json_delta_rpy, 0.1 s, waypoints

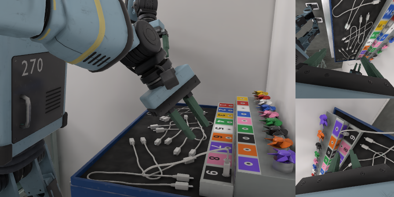R 545 -171 113, 57 15 -81, -62 -57 -54, 30. L 358 209 216, 19 -48 -86, 95 -15 29, 110. Base. Camera 575 -730 310, -22 94 -24, 97 23 0

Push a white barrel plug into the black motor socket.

{"right": {"position": {"x": -8.4, "y": 21.7, "z": -7.5}, "rotation": {"roll": 22.8, "pitch": 11.2, "yaw": -21.2}}, "left": {"position": {"x": -0.3, "y": 0.2, "z": 0.7}}, "base": {"forward": -0.1, "left": 0.5, "turn_left": 0.0}}
